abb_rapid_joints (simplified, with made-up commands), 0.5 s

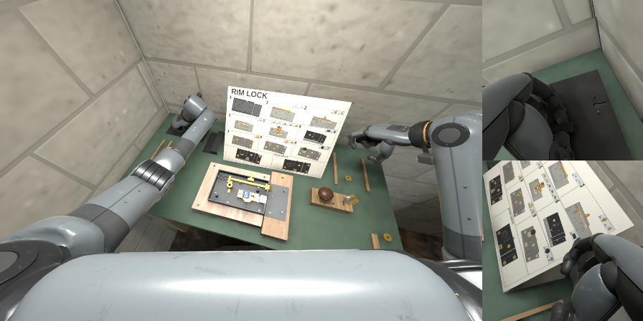R joints -14 43 29 132 70 -88 -16, 421 -393 1031, 1 1 -100, 86 50 1, 23, tips 17 19 108, 26 73 108, 6 44 75, -13 40 67. L joints 45 10 -23 44 -9 -84 117, 711 270 851, 23 -5 -97, -3 -100 4, 2, tips 17 -32 107, 25 -56 109, 6 -44 69, -13 -40 61. Torso joints 711. Base. Camera 120 -1 1452, 55 -1 -84, -1 -100 0
T_ROB_R: MoveAbsJ [-14.2,43.4,28.9,132.4,70.1,-88.0,-16.2], v10, fine, tool0;
T_ROB_R: g_MoveTo 22.6;
T_ROB_R: Set_thumb [17.1,19.4,108.0];
T_ROB_R: Set_index [26.4,73.2,108.4];
T_ROB_R: Set_middle [5.6,43.7,74.8];
T_ROB_R: Set_ring [-13.1,40.3,66.8];
T_ROB_L: MoveAbsJ [45.4,10.2,-22.9,44.1,-9.3,-84.4,116.9], v10, fine, tool0;
T_ROB_L: g_MoveTo 2.0;
T_ROB_L: Set_thumb [17.0,-31.7,107.1];
T_ROB_L: Set_index [24.8,-56.5,108.8];
T_ROB_L: Set_middle [5.6,-44.0,69.2];
T_ROB_L: Set_ring [-13.2,-40.3,61.2];
Set_torso [710.7];
Set_base [0.0,0.0,0.0];

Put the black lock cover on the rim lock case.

T_ROB_R: MoveAbsJ [-14.5,43.2,29.2,132.6,70.3,-88.1,-16.4], v10, fine, tool0;
T_ROB_R: g_MoveTo 22.5;
T_ROB_R: Set_thumb [17.1,18.6,108.1];
T_ROB_R: Set_index [26.0,72.7,108.5];
T_ROB_R: Set_middle [5.6,43.5,74.8];
T_ROB_R: Set_ring [-13.2,40.3,66.3];
T_ROB_L: MoveAbsJ [44.7,10.8,-21.9,48.4,-9.7,-87.6,115.4], v40, fine, tool0;
T_ROB_L: g_MoveTo 0.0;
T_ROB_L: Set_thumb [20.3,-52.2,95.7];
T_ROB_L: Set_index [22.8,-36.5,94.2];
T_ROB_L: Set_middle [5.6,-44.0,63.7];
T_ROB_L: Set_ring [-13.2,-41.3,57.2];
